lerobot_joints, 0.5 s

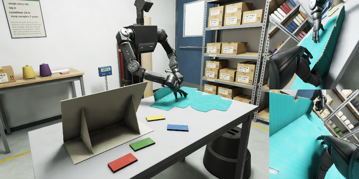R joints 33 11 -45 57 71 -64 -80, 488 -23 801, 1 5 -100, -8 100 5, 81, tips -20 -18 90, 20 108 93, -9 112 98, -18 113 90, -33 105 70. L joints -12 48 -38 123 0 -42 40, 345 159 851, 13 -6 -99, -91 39 -14, 28, tips 13 -11 91, 13 -67 91, 5 -36 62, -8 -34 56, -18 -33 50. Torso joints 842. Base. Camera 1294 -1045 1281, -76 58 -29, 61 79 -5
{"right_j1.pos": 33.4, "right_j2.pos": 11.2, "right_j3.pos": -44.8, "right_j4.pos": 57.0, "right_j5.pos": 71.0, "right_j6.pos": -64.1, "right_j7.pos": -79.7, "right_grip.pos": 100, "right_thumb_x.pos": -19.7, "right_thumb_y.pos": -18.1, "right_thumb_z.pos": 89.6, "right_index_x.pos": 19.9, "right_index_y.pos": 108.2, "right_index_z.pos": 93.1, "right_middle_x.pos": -9.4, "right_middle_y.pos": 111.6, "right_middle_z.pos": 98.1, "right_ring_x.pos": -17.5, "right_ring_y.pos": 113.2, "right_ring_z.pos": 89.5, "right_little_x.pos": -32.9, "right_little_y.pos": 104.7, "right_little_z.pos": 70.2, "left_j1.pos": -12.3, "left_j2.pos": 48.0, "left_j3.pos": -37.8, "left_j4.pos": 123.1, "left_j5.pos": -0.5, "left_j6.pos": -42.1, "left_j7.pos": 39.9, "left_grip.pos": 35, "left_thumb_x.pos": 13.3, "left_thumb_y.pos": -11.3, "left_thumb_z.pos": 90.5, "left_index_x.pos": 13.1, "left_index_y.pos": -67.3, "left_index_z.pos": 91.0, "left_middle_x.pos": 5.5, "left_middle_y.pos": -36.5, "left_middle_z.pos": 62.1, "left_ring_x.pos": -8.2, "left_ring_y.pos": -33.8, "left_ring_z.pos": 56.1, "left_little_x.pos": -18.2, "left_little_y.pos": -32.7, "left_little_z.pos": 50.4, "t1.pos": 841.9, "forward.pos": 0.0, "left.pos": 0.0, "turn_left.pos": 0.0}

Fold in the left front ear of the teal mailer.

{"right_j1.pos": 34.1, "right_j2.pos": 10.3, "right_j3.pos": -46.0, "right_j4.pos": 55.3, "right_j5.pos": 69.4, "right_j6.pos": -64.1, "right_j7.pos": -78.3, "right_grip.pos": 100, "right_thumb_x.pos": -18.5, "right_thumb_y.pos": -17.2, "right_thumb_z.pos": 90.8, "right_index_x.pos": 19.9, "right_index_y.pos": 108.2, "right_index_z.pos": 93.1, "right_middle_x.pos": -11.0, "right_middle_y.pos": 103.7, "right_middle_z.pos": 102.3, "right_ring_x.pos": -13.1, "right_ring_y.pos": 110.3, "right_ring_z.pos": 92.0, "right_little_x.pos": -33.1, "right_little_y.pos": 104.8, "right_little_z.pos": 69.9, "left_j1.pos": 3.2, "left_j2.pos": 37.5, "left_j3.pos": -43.2, "left_j4.pos": 113.8, "left_j5.pos": 6.2, "left_j6.pos": -48.5, "left_j7.pos": 33.4, "left_grip.pos": 34, "left_thumb_x.pos": 12.6, "left_thumb_y.pos": -11.6, "left_thumb_z.pos": 90.4, "left_index_x.pos": 13.1, "left_index_y.pos": -67.4, "left_index_z.pos": 91.0, "left_middle_x.pos": 5.5, "left_middle_y.pos": -36.5, "left_middle_z.pos": 62.0, "left_ring_x.pos": -8.3, "left_ring_y.pos": -33.8, "left_ring_z.pos": 56.1, "left_little_x.pos": -18.1, "left_little_y.pos": -32.7, "left_little_z.pos": 50.7, "t1.pos": 841.4, "forward.pos": 0.1, "left.pos": 0.0, "turn_left.pos": 0.0}
